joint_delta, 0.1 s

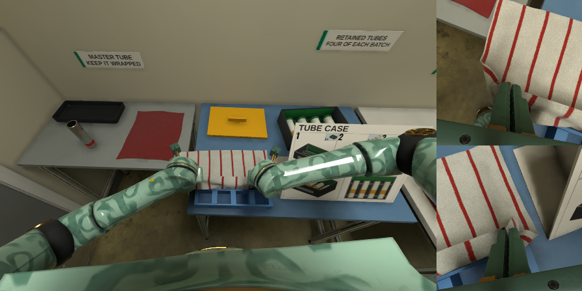R joints 62 37 -108 116 60 -104 140, 358 -194 90, 37 -24 -90, -26 -95 15, 2. L joints 29 21 -65 106 45 -113 104, 391 86 93, 41 9 -91, 5 -100 -7, 2. Torso joints 471. Base. Camera 102 -6 678, 58 -5 -81, -8 -100 0

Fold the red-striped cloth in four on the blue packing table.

R493499499496497507499498 L496502499496504504496502
